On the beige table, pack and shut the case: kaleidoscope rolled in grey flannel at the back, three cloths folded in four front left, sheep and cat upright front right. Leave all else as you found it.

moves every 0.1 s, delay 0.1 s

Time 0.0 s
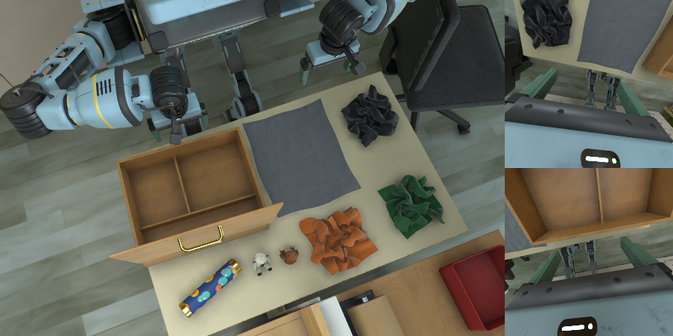C570 R460764369500600501406500465110e385721362 L550747402499600500406499466110e603715454

hold
R496500499501502500500
R490500497502505499496
R482500495504508499500
R475500494506511498494
R472500494507513498500
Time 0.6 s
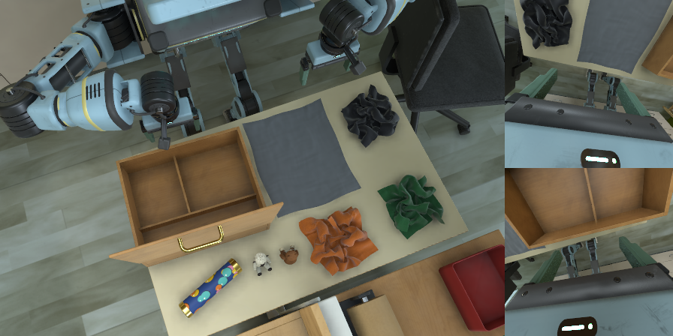C570 R453764367502600506403504477103e376724365 L550747402499600500406499466110e604715454

R471500494507513498497
R472500494507513499500
R472500494507513499497
R472501495506513498500
R473501495506513498497
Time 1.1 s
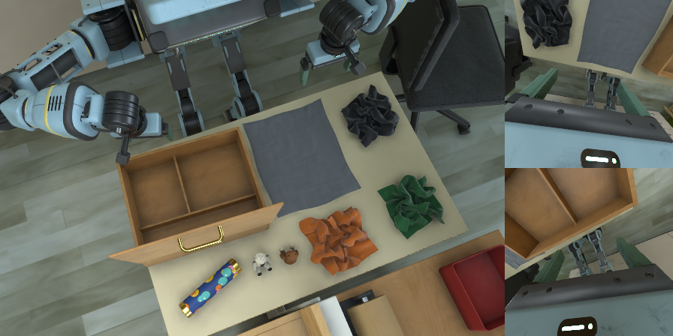C570 R437764364509598518400509503097e361731373 L550747402499600499406499466110e604715454

R473500496507513498500e478506519
R474500496507513499497
R475500496507513499500
R476501497507513498497
R475501497507513498500
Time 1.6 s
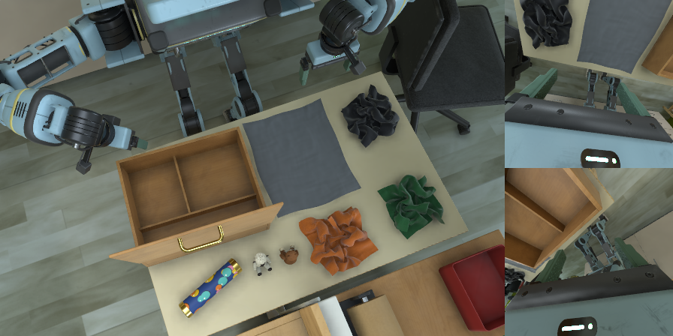C570 R423764362518594528405510529088e350735383 L550747402499600499406499466110e604715454

R475501497506513499500
R476501497506514499500
R478501497507513498495
R478501498507513498500
R478501498507513498497
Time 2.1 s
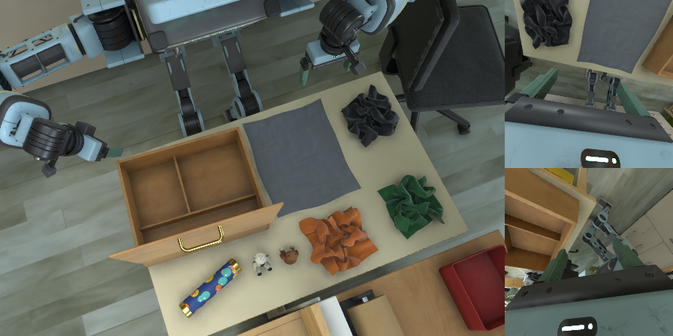C570 R410765360529590534415507553083e342740392 L550747402499600500406499466110e604715454

R478501498507513498500
R478502499506513499500
R479503500507513499500
R479504500507513498495
R479505500507513498500
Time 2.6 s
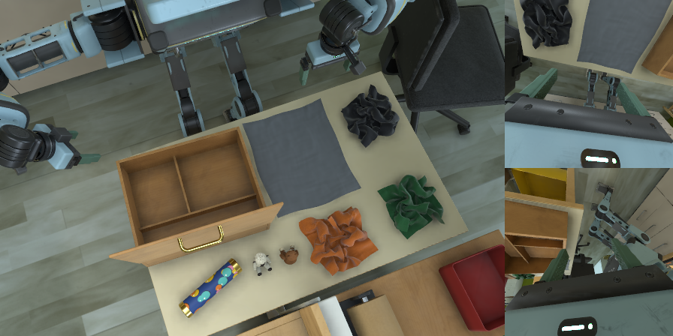C570 R398766360541584536432501573075e337744401 L550747402499600499406499466110e604715454

R480505501506513498497
R480506502507514499500
R480507502507513499500
R480507502506513498500e495508517
R480507503506513498495e495508518
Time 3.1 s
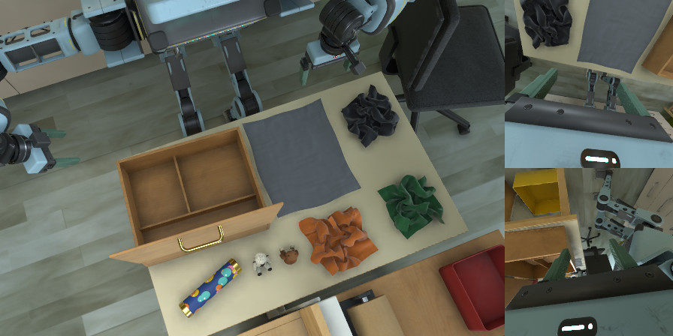C570 R387770360552578534453493588072e333748411 L550747402499600500406499466110e604715454

R481507503507513498500e496508516 Le500499500
R482507503507513498500
R484507503506511499500
R488506503505508499500
R493503502503505499500
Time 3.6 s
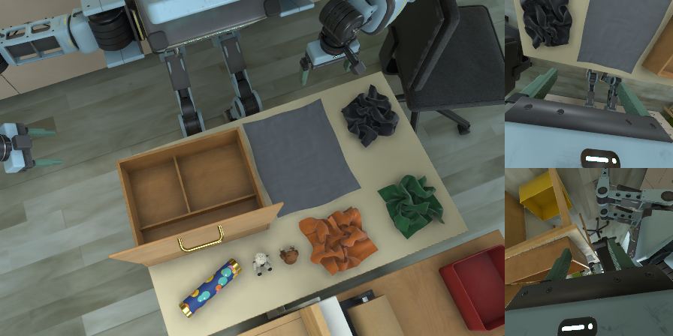C570 R378773362562572531472483595067e331751419 L550747402499600500406499466110e604715454

hold
hold
hold
B502497504
B508490515
